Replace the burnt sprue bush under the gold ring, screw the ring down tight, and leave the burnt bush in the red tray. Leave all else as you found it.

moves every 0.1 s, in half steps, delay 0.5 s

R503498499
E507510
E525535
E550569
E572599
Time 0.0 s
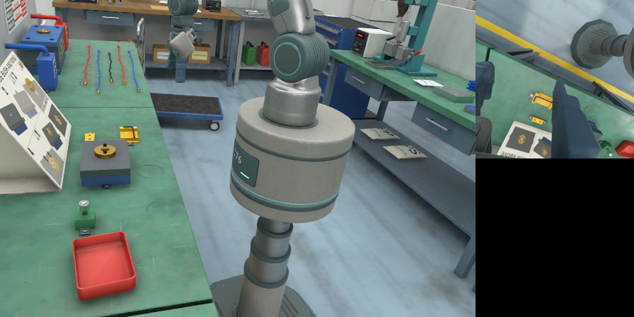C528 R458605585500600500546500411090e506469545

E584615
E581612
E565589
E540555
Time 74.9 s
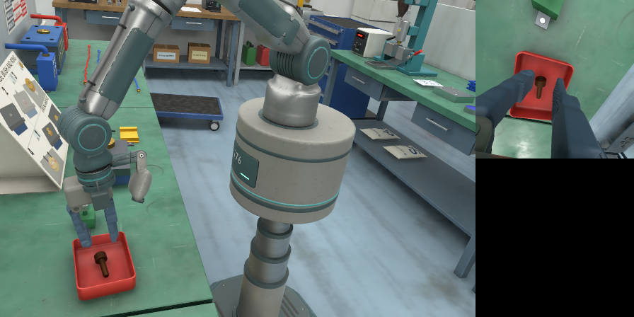C528 R445639414512599505591487539037e482503451

R462496558500506500500
R471504546
R478510536502504501500
R485514527
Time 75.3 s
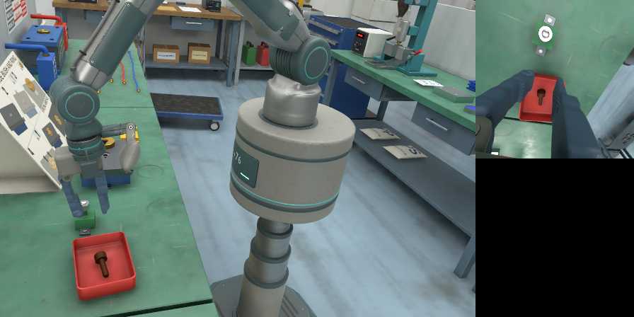C528 R436631428513599504593486534037e479496462

R489514520
R495510513
R498504508500502502500
R499500504
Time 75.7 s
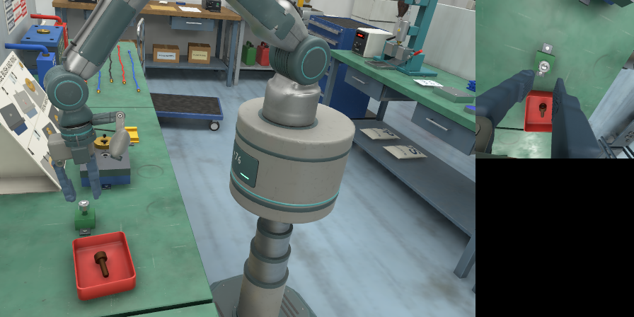C528 R429631437513599504594486531037e476496467

hold
hold
hold
hold
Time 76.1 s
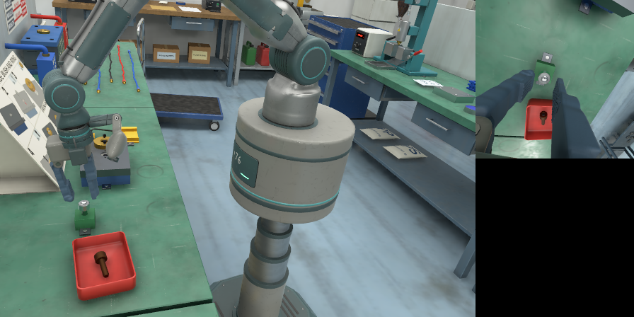C528 R427634440514599504594486530037e473499469

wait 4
R502498500
hold
hold
R502504500
R502510500
R502520499500500498500
R500526498
R500524500
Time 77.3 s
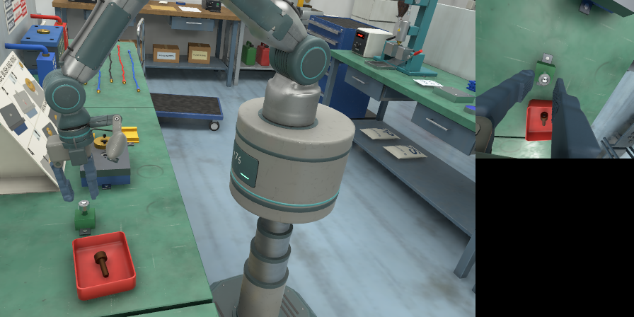C528 R427634440513599504595486529037e473499469

R498516500
R498506500
R498502500
hold
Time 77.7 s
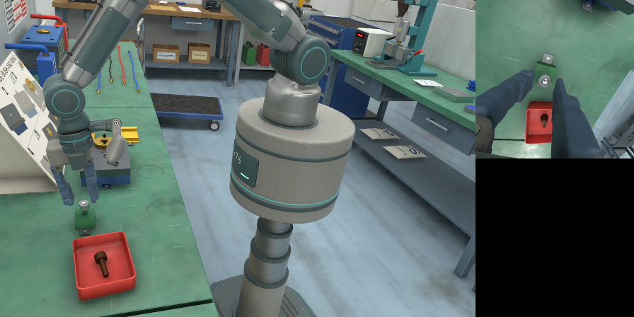C528 R427638440514599504594485529037e471502468

hold
R501496502500500500464
hold
hold
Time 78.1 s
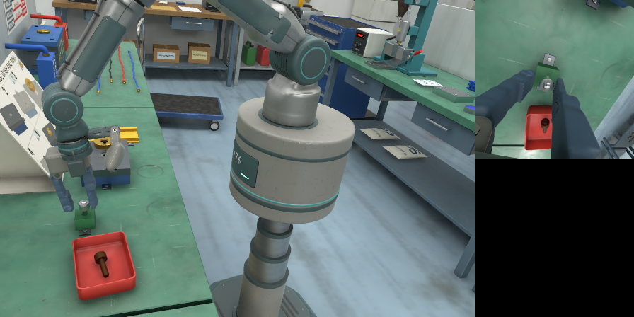C528 R426641440514599504594485529037e470504467

hold
hold
hold
hold
hold
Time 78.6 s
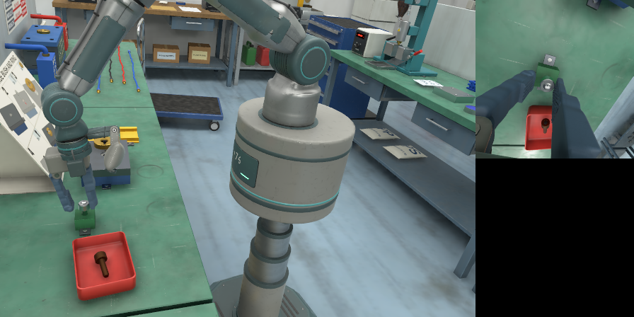C528 R426641440514599504594485529027e470504467

R502492500
R502484500
R502472500
R502462502
R500452510
R498446524
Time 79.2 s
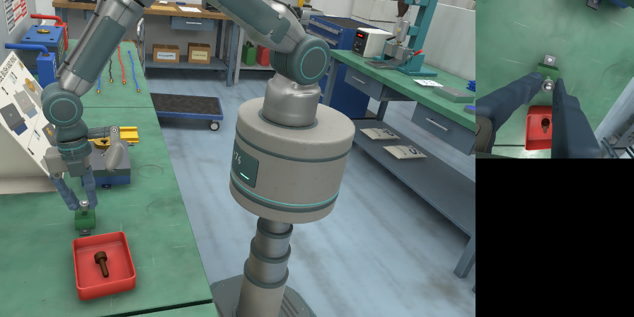C528 R426641440514599504594485529023e470504467

R497446549
R495452573
R493458593
R493466603
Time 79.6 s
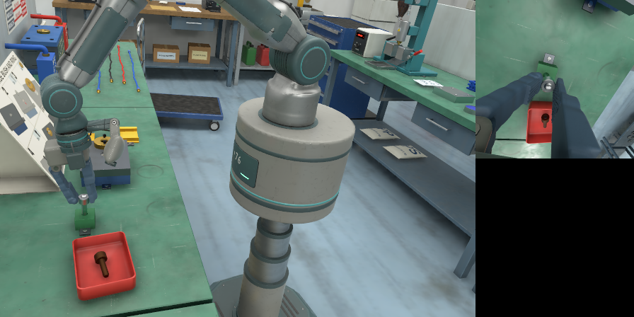C528 R426634440514599504595485529023e472499469

R492474607
R491484609
R491492611
R493498611
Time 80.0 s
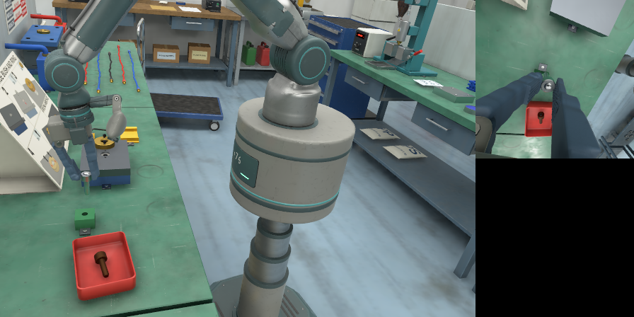C528 R425625451514599504595486529023e474493475

R494502607
R492502599502500502500
R494506579
R497508559
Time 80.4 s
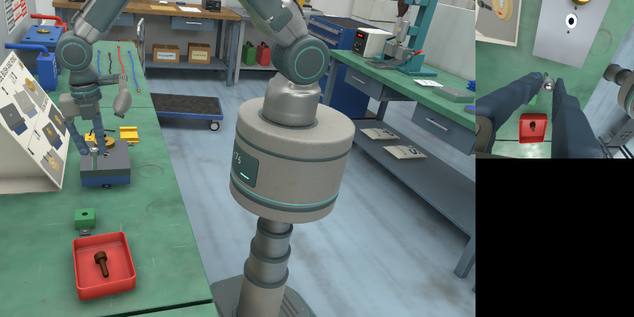C528 R422621476514599504595485529023e474486491

R500510535
R500506516
R503502505
hold
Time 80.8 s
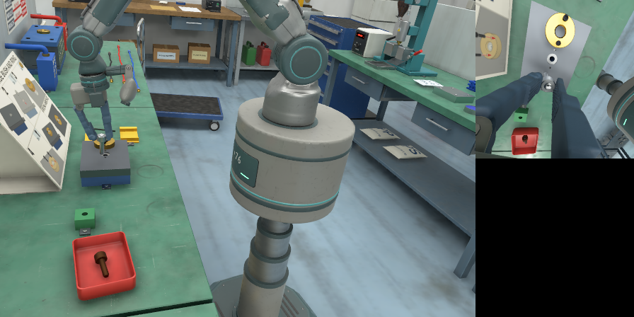C528 R421622496514599503595486529023e473486501

hold
hold
hold
hold
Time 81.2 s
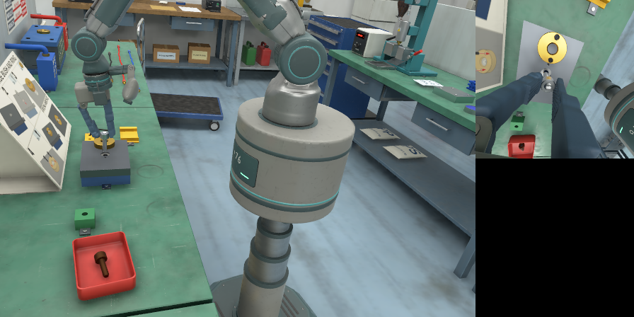C528 R420624501514599504595486529023e472487504

hold
hold
hold
R503496497
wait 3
R502500499500500498500
R502504499
R502510498503498497500
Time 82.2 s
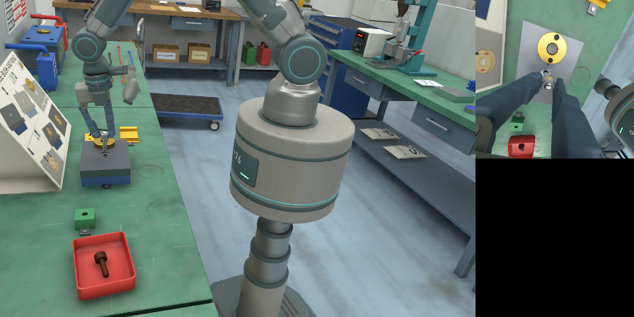C528 R420624501514599504595486529023e472487504

R502514498
R501518496502500498500
R500522498
R502524498
R502524498
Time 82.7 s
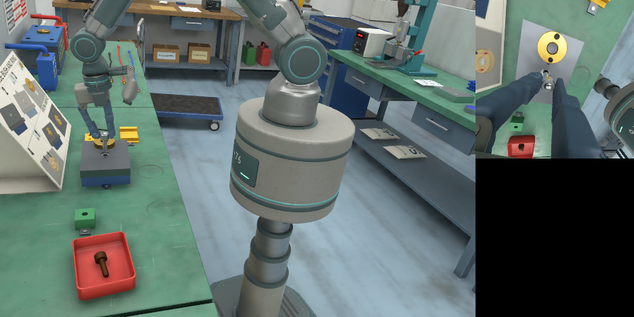C528 R420625501515599505594484529023e470488503

R502524498
R502524498
R502520498
R504516499
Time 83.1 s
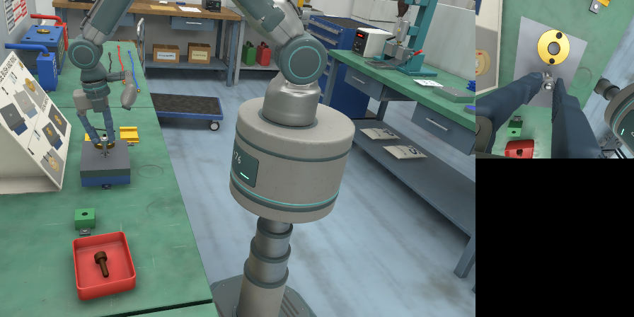C528 R420630501516598506594483529023e468492503

R502512498
R502506498500500500510
R502502498500500500508
hold
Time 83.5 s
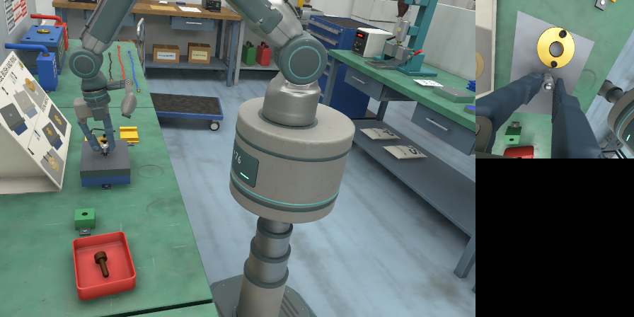C528 R420635501516598506594483529023e465495502

hold
hold
hold
hold
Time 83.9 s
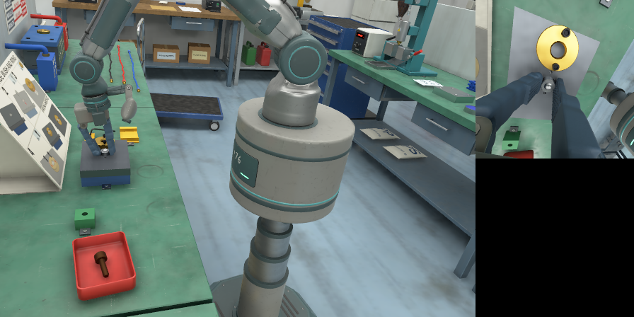C528 R420638501516598506594482529028e464496502

hold
R508498502497500503540
R514496503496500507540
R521492509495500513540
R523488516494500515540
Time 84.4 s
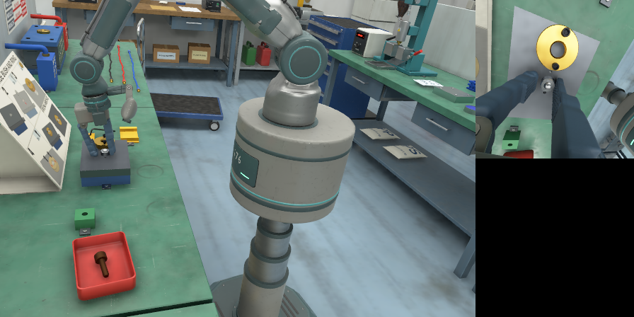C528 R420638501516599506594483529031e464496502

R513490530495500513500
R501496544498500508500
R490500551499500504500
R485502552499500502500
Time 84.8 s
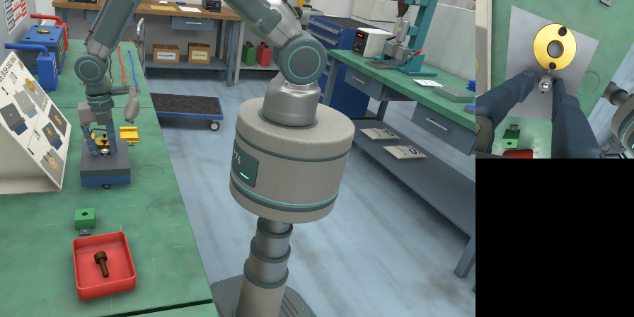C528 R421638501513599504595487530040e465495503

R486502540499500502500
R490502526499500502497
R497502512
R498502501
